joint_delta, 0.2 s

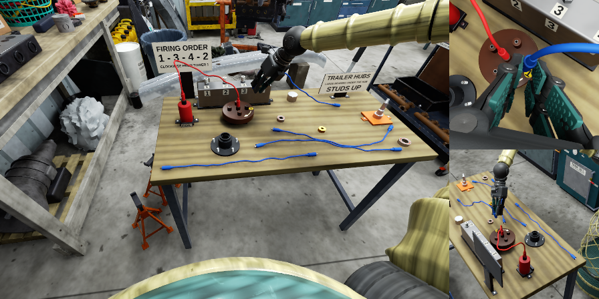R joints 137 52 30 98 -57 -38 15, 842 -387 181, 42 29 -86, 17 -96 -24, 15. Torso joints 569. Base. Camera 128 -25 619, 66 -20 -72, -29 -96 0

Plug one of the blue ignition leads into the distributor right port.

R513485485520447527473486 B500500500
